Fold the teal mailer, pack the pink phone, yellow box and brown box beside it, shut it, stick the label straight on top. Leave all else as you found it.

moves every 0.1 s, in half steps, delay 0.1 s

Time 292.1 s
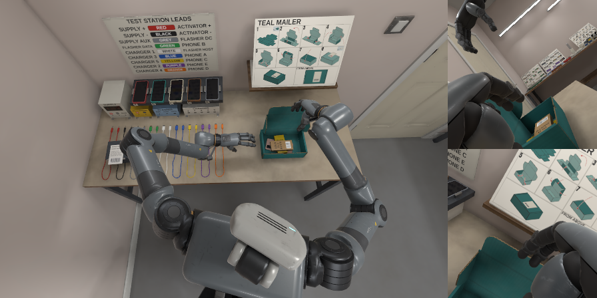C567 R575692368480598502496497600076t517501624i528592625m506593625r483593621e623692273 L522747361564577504423564495096t517513622i529394623m506393625r482393621e425660327

R501488499 Le504494501
hold
hold
hold
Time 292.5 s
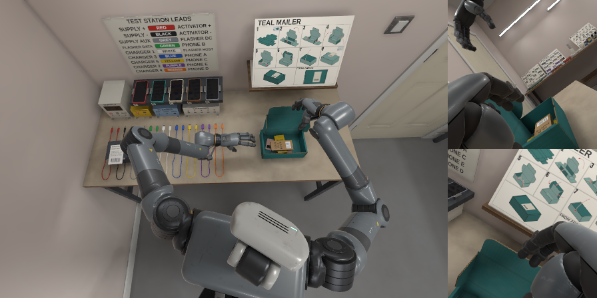C567 R575690368480598502496497600076t517501624i528592625m506593625r483593621e623689273 L522747361564577504423564495096t517513622i529394623m506393625r482393621e426659327

hold
hold
hold
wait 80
R497518500514502494500 L509502503t500490502i499508502m500503500r500503500
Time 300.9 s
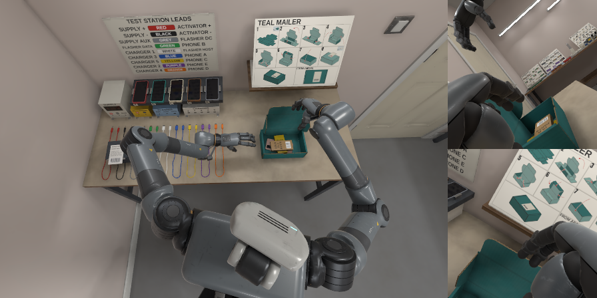C567 R575690368480598503496497600076t517501624i528592625m506593625r483593621e623689273 L522746361564577504423564495096t517513622i529394623m506393625r482393621e426659327

R494536503530504490500 L516504507t500489502i499509502m500505500r500505500
R494544503535504490500 L518504507t500490501i499508501m500505500
R496544501535504490500 L518504510t500494500i500504500m500505500r500504500
R494544503535504490500 L518504510t500495500i500503500m500505500r500504500
